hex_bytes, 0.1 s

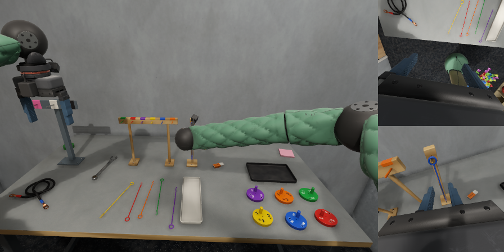R 16 435 828, 12 42 90, 99 0 -13, 34. L -399 218 521, 0 100 0, 99 0 -17, 110. Camera 649, 0 42 91, 100 0 0

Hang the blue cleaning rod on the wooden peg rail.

7BC7F786F800800800CD3800800800800800800000
